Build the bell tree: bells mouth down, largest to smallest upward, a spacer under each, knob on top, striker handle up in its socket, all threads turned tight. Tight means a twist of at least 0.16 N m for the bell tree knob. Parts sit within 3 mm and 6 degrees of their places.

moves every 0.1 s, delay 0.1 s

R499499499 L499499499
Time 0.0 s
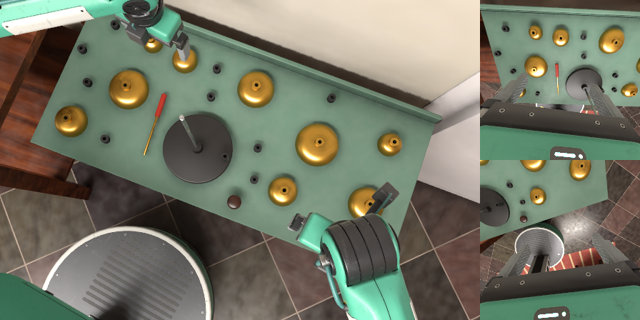C582 R532690241501600500587499451110e556650152 L458708337500600500587500451110e367665317

R499497499 L499498499
R499494500e500494502 L499494500e502496500
R498488500e500488503 L498488500e501490500
R498483499e500483502 L498483499e501484500
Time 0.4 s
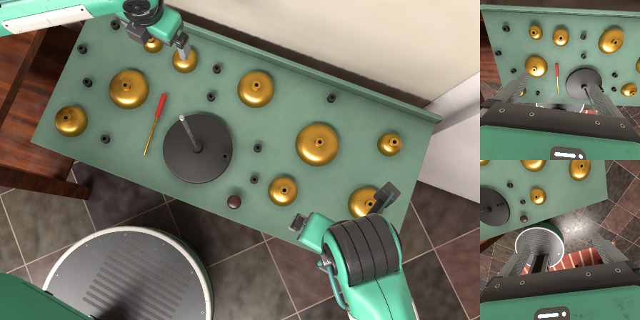C582 R533689241501600500587500451110e556649152 L458707337500600499587500451110e367664317

R498479499e500480502 L498479499e502482500
R499474500e500478503 L499474499e503479500
R499473500e500477503 L499473500e503478500
R499474499e500477503 L499474500e502478500
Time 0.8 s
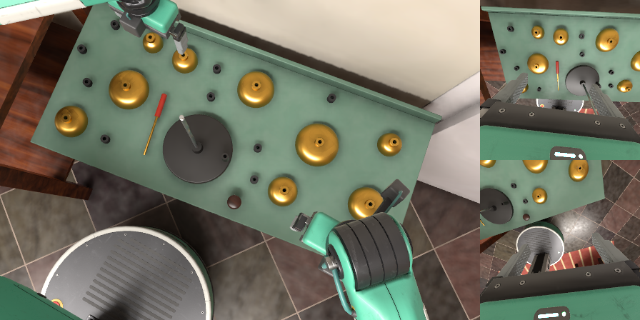C582 R533680241501600500587499451110e555641152 L458698336500600499587500451110e367656317

R498475499e500476502 L499475499e502478500
R498476499e500476502 L499477499e502478500
R499476500e500476502 L499477499e502478500
R499477500e500477503 L498477500e502479500
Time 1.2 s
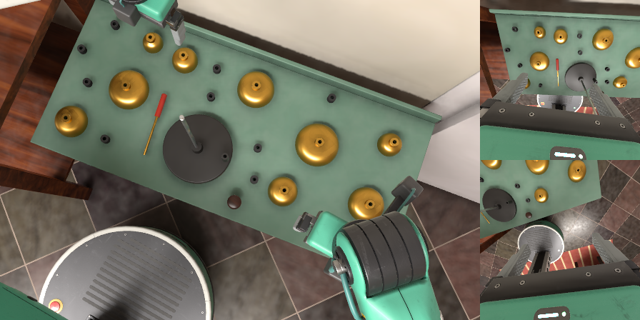C582 R532669241501600500587499451110e555631152 L458688337500600499587500451110e367646317

R499477500e500478503 L498476500e502479500
R498478499e500478502 L498478500e502480500
R498477499e500478502 L499478499e502480500
R499477499e500478502 L499478499e502479500
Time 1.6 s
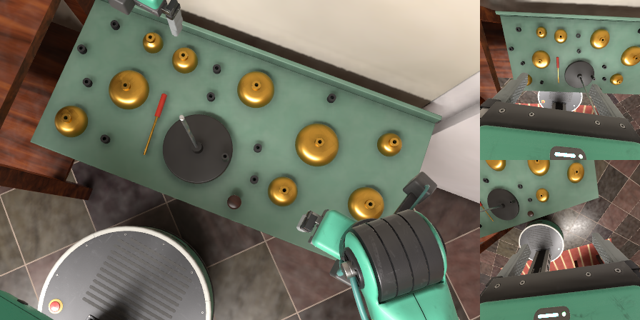C582 R532660241501600500587499451110e555622152 L458678337500600499587500451110e367637317

R499477500e500478503 L499477499e502479500
R499479499e500479503 L498479499e502481500
R498479499e500479503 L498480499e502481500
R498478499e500479503 L498479500e502481500
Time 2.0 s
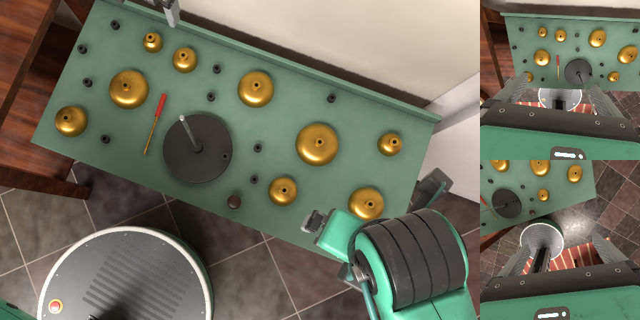C582 R533651241501600500587499451110e555613152 L458669336500600499587500451110e367628317

R498478500e500478503 L499478500e502480500
R499479499e500479503 L499478499e502481500
R499479499e500479503 L499479499e502480500
R499478499e500479503 L499479499e502480500
